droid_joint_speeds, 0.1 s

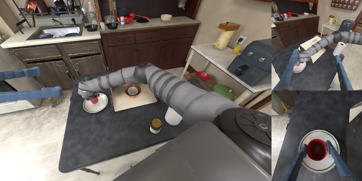R joints 78 8 -105 69 -149 70 58, 693 8 804, 53 1 -85, 2 -100 0, 66. L joints 62 61 -35 136 -103 68 -15, 432 89 1210, 37 -81 -45, -92 -39 -5, 124. Camera 89 -38 1426, 59 -33 -74, -49 -87 0

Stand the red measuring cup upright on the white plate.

[0.00, 0.00, 0.00, 0.00, 0.00, 0.00, 0.00, 0.51, 0.00, 0.00, 0.00, 0.00, 0.00, 0.00, 0.00, 0.00]
